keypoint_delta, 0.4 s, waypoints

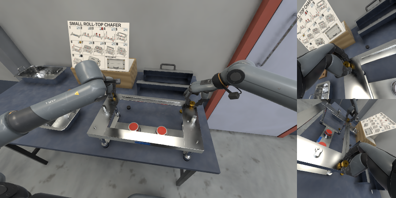R 214 410 380, -1 100 2, -90 -1 43, 22, tips 16 28 124, 25 67 125, 6 67 124, -13 40 65. L -190 415 439, 0 100 -1, 8 -1 -100, 21, tips 17 -30 123, 25 -67 124, 6 -68 124, -13 -40 65. Base. Camera 603, 0 71 70, 100 0 0

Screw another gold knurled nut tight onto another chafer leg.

R499500500479500506521500495t503527490i499487496m500488495r500500496 L501503501492499518504499477t503472490i499513496m500515494r500500497
